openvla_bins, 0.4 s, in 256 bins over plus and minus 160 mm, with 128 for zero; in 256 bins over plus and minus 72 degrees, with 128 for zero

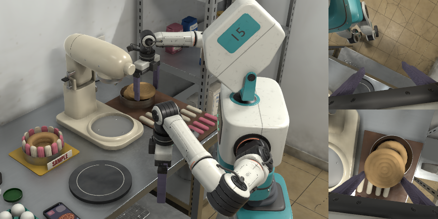R -80 -80 2206, -3 84 54, 59 -42 69, 125. L -5 228 1510, -4 84 54, -6 53 -84, 128. Camera 1204, 3 -84 -54

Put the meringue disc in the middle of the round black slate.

162 167 69 128 113 118 245 128 128 128 128 128 128 255
